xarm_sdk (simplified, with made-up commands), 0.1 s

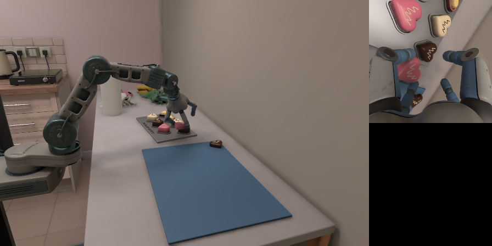R 745 86 111, 41 40 -82, 91 -12 40, 85, tips 0 -55 157, 49 0 157, 0 48 157, -55 0 157. Base. Camera 394 -1010 517, 29 89 -35, 95 -30 1
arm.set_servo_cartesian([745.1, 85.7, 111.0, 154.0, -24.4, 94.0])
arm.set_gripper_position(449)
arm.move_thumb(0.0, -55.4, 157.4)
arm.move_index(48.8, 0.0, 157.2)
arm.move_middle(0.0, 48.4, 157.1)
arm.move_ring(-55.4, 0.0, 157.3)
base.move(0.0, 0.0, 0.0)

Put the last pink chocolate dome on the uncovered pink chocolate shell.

arm.set_servo_cartesian([753.9, 150.0, 111.9, 153.7, -23.9, 82.1])
arm.set_gripper_position(373)
arm.move_thumb(0.0, -50.9, 157.2)
arm.move_index(49.6, 0.0, 156.5)
arm.move_middle(0.0, 49.1, 156.4)
arm.move_ring(-48.2, 1.0, 156.4)
